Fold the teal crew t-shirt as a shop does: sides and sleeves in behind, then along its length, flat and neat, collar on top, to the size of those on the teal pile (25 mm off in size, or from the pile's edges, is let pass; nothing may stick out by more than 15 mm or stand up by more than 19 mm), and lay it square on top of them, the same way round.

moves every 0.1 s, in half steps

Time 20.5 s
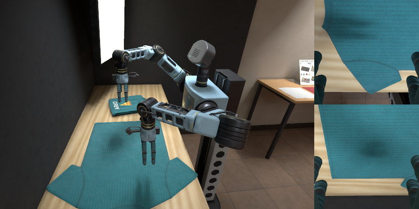C529 R460613473500600500513500401112t519434631i519566631m481566631r481434631e505566534 L500640390500600500487500599112t519566631i519434631m481434631r481566631e565580350

R501500503 L501498503
B496500500
B487500500
L506498502 B473500500
B460500500
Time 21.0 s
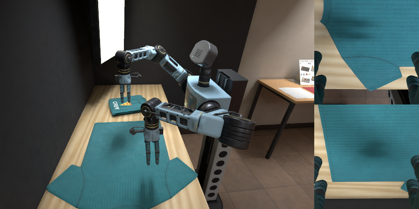C529 R466613474501600500513500401112t519434631i519566631m481566631r481434631e511566535 L506641391501600500487500599112t519566631i519434631m481434631r481566631e571580351

R516492504 B449500500
B442500500
B438500500
B437500500
B438500500
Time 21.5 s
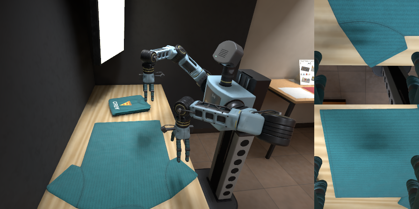C529 R499612478500600500513500401112t519434631i519566631m481566631r481434631e541566539 L539640395500600500487500599112t519566631i519434631m481434631r481566631e601580355

B443500500
B452500500
B463500500
B475500500
B488500500
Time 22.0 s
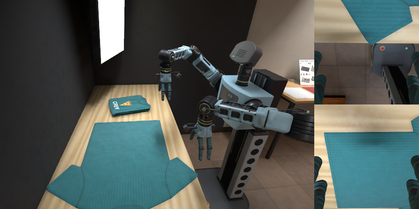C529 R520612481500600500513500401112t519434631i519566631m481566631r481434631e564566542 L560640398500600500487500599112t519566631i519434631m481434631r481566631e624580358

hold
hold
hold
hold
hold
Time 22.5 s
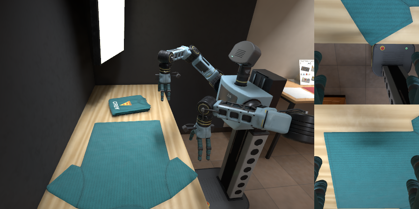C529 R519613481500600500513500401112t519434631i519566631m481566631r481434631e565566542 L559640398500600500487500599112t519566631i519434631m481434631r481566631e625580358

hold
hold
hold
R500500523
R500500545
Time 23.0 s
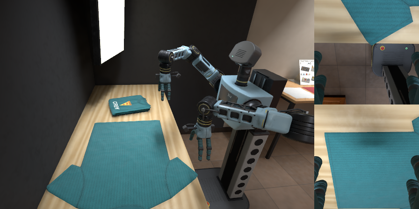C529 R519613482500600500513500401112t519434631i519566631m481566631r481434631e565566543 L559640398500600500487500599112t519566631i519434631m481434631r481566631e625580358

R499502566
R497502576
R495504586
R495504592
R495504599
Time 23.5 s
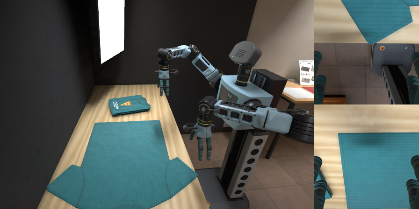C529 R518614500500600500513500401112t519434631i519566631m481566631r481434631e567567556 L559640398500600500487500599112t519566631i519434631m481434631r481566631e625580358

R494504605
R492504610
R493506613
R492506617e528520562
R494506617
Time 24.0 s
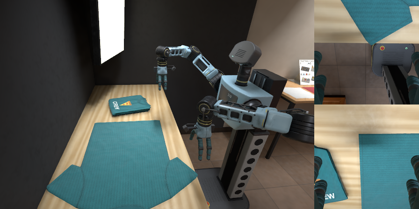C529 R515615524500600499513499401112t519434631i519566631m481566631r481434631e573571572 L559640398500600500487500599112t519566631i519434631m481434631r481566631e625580358

R493506619
R493506619
R492506617
R493504615
R492504612
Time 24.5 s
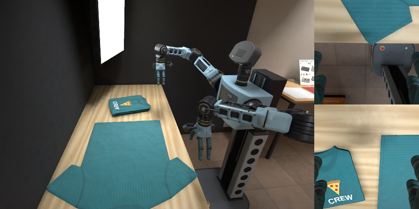C529 R513616550500600499513499401112t519434631i519566631m481566631r481434631e579578584 L559640398500600500487500599112t519566631i519434631m481434631r481566631e625580358

R493504609e520520527
R493504604e517516522
R495504599e514514518
R496504590
R497504582
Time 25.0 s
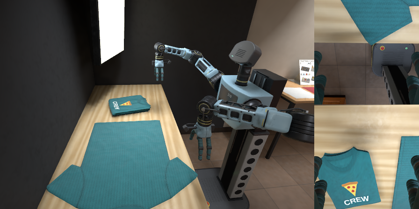C529 R511618572500600499513499401112t519434631i519566631m481566631r481434631e583582590 L559640398500600500487500599112t519566631i519434631m481434631r481566631e625580358

R496502573
R496500562
R498500540
hold
hold
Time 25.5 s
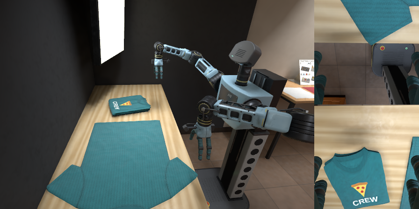C529 R510618582500600500513500401112t519434631i519566631m481566631r481434631e584584591 L559640398500600500487500599112t519566631i519434631m481434631r481566631e625580358

R503498499
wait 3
R503498499
R504496500
hold
hold
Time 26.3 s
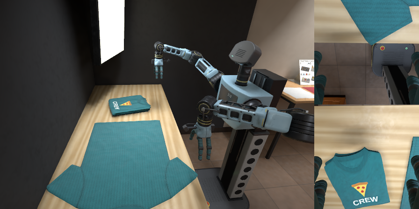C529 R511618582500600500513500401112t519434631i519566631m481566631r481434631e584584591 L559640398500600500487500599112t519566631i519434631m481434631r481566631e625580358

hold
R503498499 L503498499
R503490499e499486497 L503490499e499490502
R503472499e499470497 L503472499e499474502
R503454499e497454497 L503454499e499458502
R503440499e495448496 L502442501e499448502
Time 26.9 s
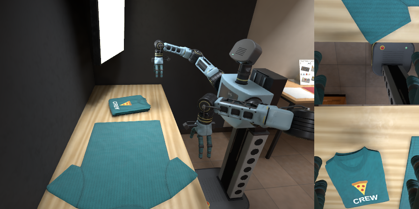C529 R511614582500600500513500401112t519434631i519566631m481566631r481434631e584580591 L559636398500600500487500599112t519566631i519434631m481434631r481566631e625576358

R503440499e495446496 L502440501e499446502
R503444499e497448497 L502444501e497446501
R502456501e500452500 L503456499e498450499
Re499466502 Le496464499
hold
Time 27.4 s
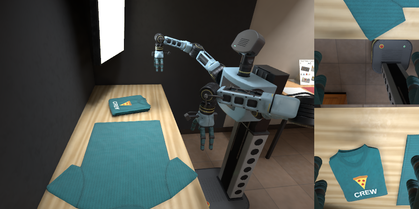C529 R511603582500600500513500401112t519434631i519566631m481566631r481434631e584569591 L559625398500600500487500599112t519566631i519434631m481434631r481566631e625566358

R503498499
hold
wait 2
L503498499
L503500493
L505502481499502502500e512506496
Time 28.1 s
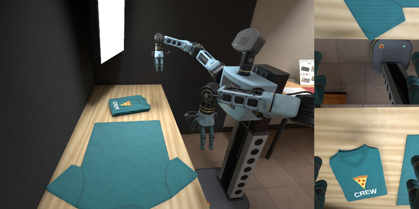C529 R511603582500600500513500401112t519434631i519566631m481566631r481434631e584569591 L559625398500600500487500599112t519566631i519434631m481434631r481566631e625565358

L507506464501506503500e523514491
L510512450503508503500e533522487
L513520443503512503500e541534481
L516530440505518504500e544546480
L519542445507524505500e541558481
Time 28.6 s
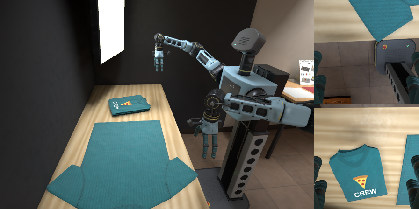C529 R511603582500600500513500401112t519434631i519566631m481566631r481434631e584569591 L561629388498600503494497600112t519566631i519434631m481434631r481566631e632572355

L516552457509532505500e535568481
L514562475509542504500e524580481
L508570497511554504500e506586485
L499576519509564504500e487590489
L491574540509572505500e473590492
